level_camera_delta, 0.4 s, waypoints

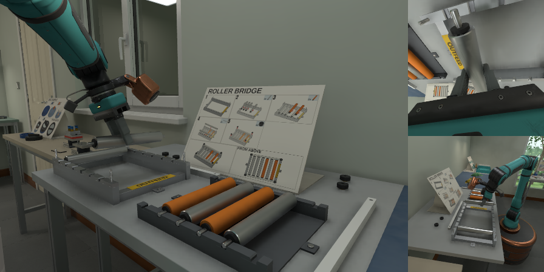R -218 128 704, 33 94 10, -73 19 66, 31. Camera 248, 0 16 99, 100 1 0

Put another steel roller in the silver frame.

R391523597513500516469
